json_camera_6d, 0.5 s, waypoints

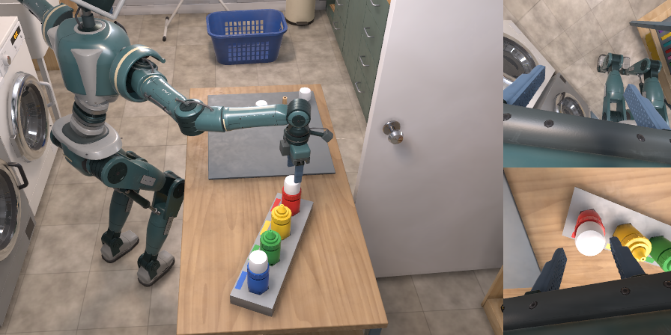R 125 9 1488, 0 74 68, 22 66 -72, 61. L -613 -648 2087, 1 73 68, 72 47 -51, 110. Base. Camera 2017, 0 -73 -68
{"right": {"position": [0.125, 0.009, 1.488], "rotation": [0.976, -0.146, 0.164, 0.219, 0.662, -0.717], "gripper": 0.061}, "left": {"position": [-0.613, -0.648, 2.087], "rotation": [0.693, -0.496, 0.523, 0.721, 0.470, -0.510], "gripper": 0.110}, "base": [0.000, 0.000, 0.000]}

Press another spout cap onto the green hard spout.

{"right": {"position": [0.125, 0.009, 1.488], "rotation": [0.976, -0.147, 0.163, 0.219, 0.661, -0.718], "gripper": 0.061}, "left": {"position": [-0.613, -0.648, 2.087], "rotation": [0.693, -0.492, 0.527, 0.721, 0.470, -0.510], "gripper": 0.110}, "base": [0.012, 0.011, 0.195]}
